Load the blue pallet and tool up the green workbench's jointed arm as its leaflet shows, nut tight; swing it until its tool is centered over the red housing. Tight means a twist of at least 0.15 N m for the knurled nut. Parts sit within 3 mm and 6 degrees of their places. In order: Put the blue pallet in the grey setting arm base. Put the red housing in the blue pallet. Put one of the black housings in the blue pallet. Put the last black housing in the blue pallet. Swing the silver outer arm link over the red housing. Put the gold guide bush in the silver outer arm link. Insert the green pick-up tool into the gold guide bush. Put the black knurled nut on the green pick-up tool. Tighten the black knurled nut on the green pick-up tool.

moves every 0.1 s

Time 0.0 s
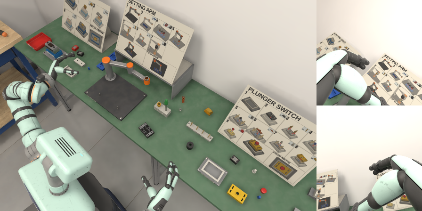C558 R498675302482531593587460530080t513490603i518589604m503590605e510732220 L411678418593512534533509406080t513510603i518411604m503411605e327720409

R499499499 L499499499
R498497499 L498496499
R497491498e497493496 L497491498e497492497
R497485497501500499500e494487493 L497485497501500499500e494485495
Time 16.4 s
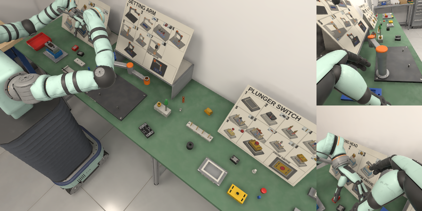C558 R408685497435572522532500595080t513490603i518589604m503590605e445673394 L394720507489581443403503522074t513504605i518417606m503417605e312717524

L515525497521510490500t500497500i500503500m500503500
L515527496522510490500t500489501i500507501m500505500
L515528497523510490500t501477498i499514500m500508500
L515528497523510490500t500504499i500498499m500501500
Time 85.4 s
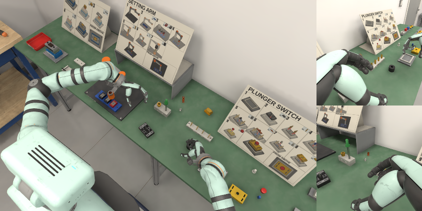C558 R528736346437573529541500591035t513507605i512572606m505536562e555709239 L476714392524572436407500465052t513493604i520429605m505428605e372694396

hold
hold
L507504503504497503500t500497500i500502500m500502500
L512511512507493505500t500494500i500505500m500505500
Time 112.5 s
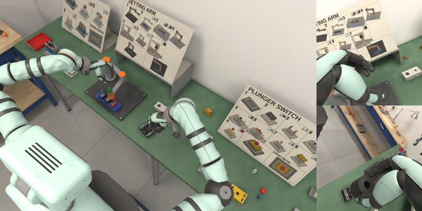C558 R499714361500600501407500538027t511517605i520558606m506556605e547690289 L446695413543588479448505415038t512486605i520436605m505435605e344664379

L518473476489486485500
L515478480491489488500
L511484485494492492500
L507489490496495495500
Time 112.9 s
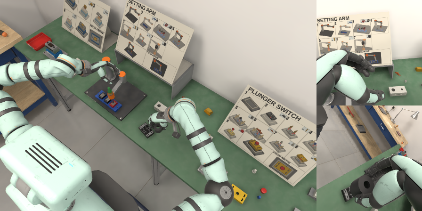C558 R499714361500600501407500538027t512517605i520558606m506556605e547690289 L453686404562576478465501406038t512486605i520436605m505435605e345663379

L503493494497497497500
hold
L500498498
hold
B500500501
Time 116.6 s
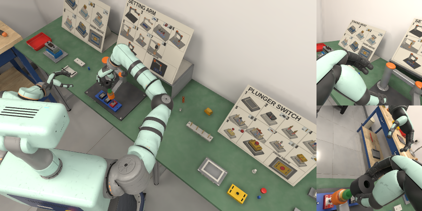C558 R437719423500600500401500486027t513517604i520558606m505556605e504691373 L398709419579550535537505407052t512493605i520428605m505428605e299686364

L533536492507490487500e537606514
R500500498 L532537493506490487500e545608495
L532538493506490487500e551600476
L532539493507490487500e554586462
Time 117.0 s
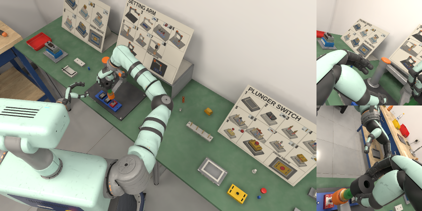C558 R437720423500600500401500486027t513517604i520558606m505556605e503692373 L411725417581530550552503414052t512493605i520428605m505428605e317731363

R501498498500500500500 L532538493507490488500e554569455
L530536493506491489500e552553453
L526530494505493491500e545537457
R501499499t501515497i499490497m500495499 L521525495504494493500e537525464
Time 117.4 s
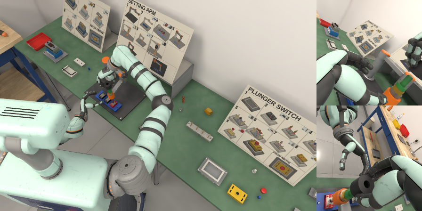C558 R437720422500600500401500486027t513517604i520558606m505556605e503692373 L423739414577513562562501422052t512493605i520428605m505428605e338755343

L515518496503496495500e527515475
L510511497502498497500e518508484
L505505498501499498500
hold
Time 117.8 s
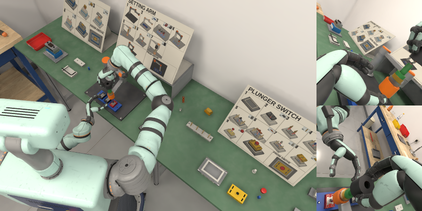C558 R437720422500600500401500486027t512517604i521558606m505556605e503692372 L427744414576509565565500424052t512493605i520428605m505428605e347760335

hold
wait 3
R499498499 L499499500
hold
L499498499
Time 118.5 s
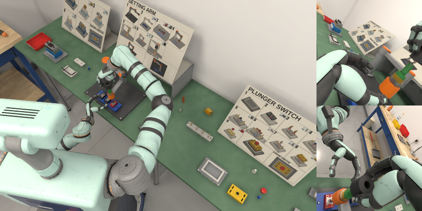C558 R437720422500600500401500486027t512517604i521558606m505556605e503692373 L427744414576509565565500424052t512493605i520428605m505428605e347760335

hold
hold
R500503500t503515497 L504499503
R500507501 L508500506e513501502
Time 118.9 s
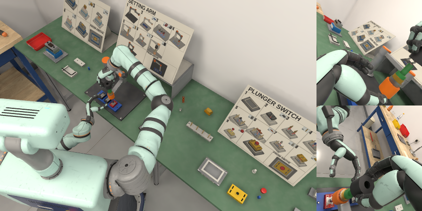C558 R437721423500600500401500486027t512517604i521558606m505556605e503692373 L427743415576508565565500424052t512493605i520428605m505428605e347760335

R500510501 L510500508e516502501
R500511500 L511500507e515501502
R500511499 L510500507
R500510498 L510500507
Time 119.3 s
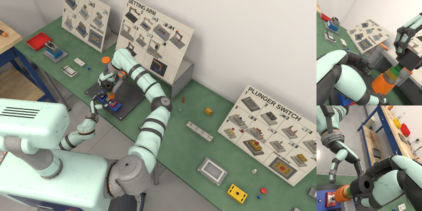C558 R437726423500600500401500486027t513517604i521558606m505556605e503695372 L432744418576508565565500424052t512493605i520428605m505428605e354760336

R499507498 L509500507
R499503499 L509500507
R500502499 L509500507
R500502499 L508499506
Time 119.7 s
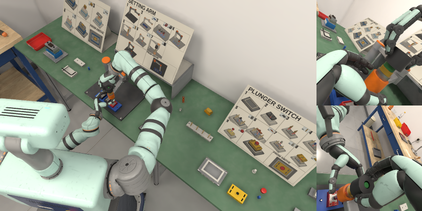C558 R437729423500600500401500486027t513517604i521558606m505556605e502697372 L436745422576508565565500424052t512493605i520428605m505428605e358760339

R500502499
R500503498 L501498500
hold
hold
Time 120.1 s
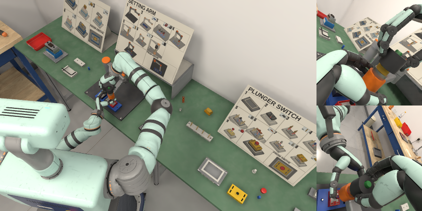C558 R437731423500600500401500486027t513517604i521558606m505556605e503698372 L438745423576509565565500424052t512493605i520428605m505428605e359760340

hold
R499499499500496500500t503523494i498486496m500491497 Lt500495500i500504500m500505500
R499500499500492500500t504532489i497482494m499487494
R500501499500487500500t504533488i497481493 Li500505500m500505500
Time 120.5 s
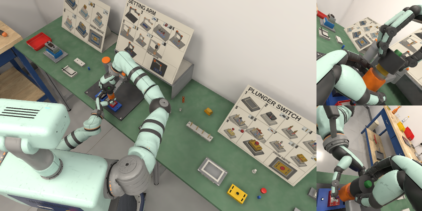C558 R437731423500600500403500477026t513518604i520558606m505555605e501698372 L438745423576509565565500424045t512490605i520432605m505432605e359760340

R499501499500483500500t504533488i497480493m499486494 Lt500496500i500505500m500505500
R499502499500479500500 Lt500496500i500505500m500505500
R499503498500477499500 Lt500496500i500505500m500505500
R499502498501480499500 Lt500496500i500506500m500505500
